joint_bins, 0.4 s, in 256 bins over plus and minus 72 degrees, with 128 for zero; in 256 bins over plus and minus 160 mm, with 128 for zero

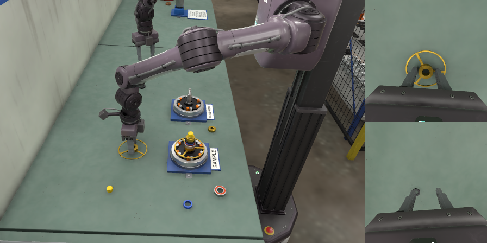R joints 100 36 -120 76 -68 14 9, 567 -263 121, 0 0 -100, -85 -53 0, 52. L joints 90 28 -127 72 -54 11 -41, 552 229 17, 0 0 -100, 3 -100 0, 45. Torso joints 773. Base. Camera 377 1003 762, 0 -78 -62, -100 -4 5

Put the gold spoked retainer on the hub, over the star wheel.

128 128 128 128 128 128 128 120 130 129 129 131 127 127 129 0 128 128 128 128
